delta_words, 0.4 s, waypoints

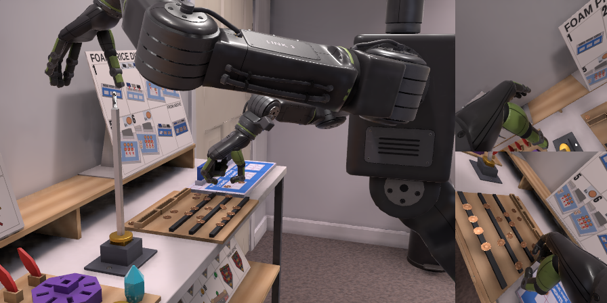R -7 352 1155, 0 100 0, -98 0 -18, 17, tips 17 24 106, 17 70 108, 6 43 74, -10 41 65, -21 39 59. L -252 71 890, 0 100 0, 95 0 -31, 96, tips 15 12 123, 21 -106 124, 4 -106 125, -13 -107 122, -28 -104 102. Base. Camera 395, 0 22 97, 100 -1 0

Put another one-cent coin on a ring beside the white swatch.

R left 8 down 2 near 166 cw 24 tipleft 1 open 1t500500500i500500500m500500500r500500501l500500500 L near 1 B500500500
